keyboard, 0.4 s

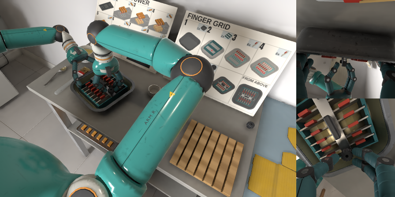R -132 517 466, -1 100 1, 92 1 39, 24, tips 0 -21 145, 12 20 147, -12 20 147. L -220 545 554, 63 48 -61, 67 6 74, 126, tips 0 74 146, 12 -73 147, -12 -73 146. Camera 594, 3 78 63, 100 -4 0

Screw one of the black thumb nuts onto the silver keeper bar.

R> d1 r1 s1 i1 q50 z3 thumb 0 -2 0 middle 0 1 0 L> x12
